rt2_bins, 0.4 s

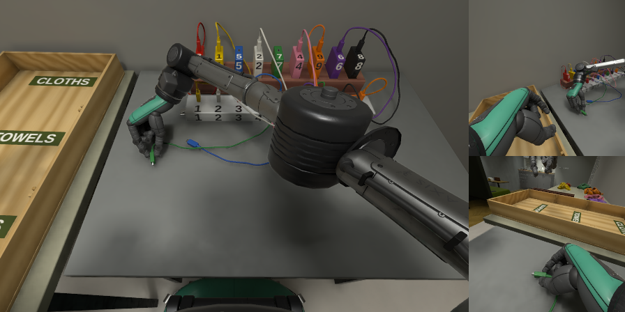R 446 197 18, -50 -3 -86, -4 100 -1, 0, tips 15 36 125, 16 58 126, 6 44 75, -10 40 66, -21 39 60. L 343 398 193, 16 -55 -82, -96 11 -26, 13, tips 15 -28 124, 15 -67 125, 6 -44 74, -10 -40 66, -21 -39 59. Base. Head 0 48. Camera 141 0 460, 55 0 -83, 0 -100 0

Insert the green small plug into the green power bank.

0 128 128 140 128 128 128 255 129 131 126 129 125 126 129 128 125 128 128 125 128 128 126 128 128 128 128 128 128 222 128 128 128 128 128 128 128 128 128 128 128 128 128 128 128 128 128 128 128 128
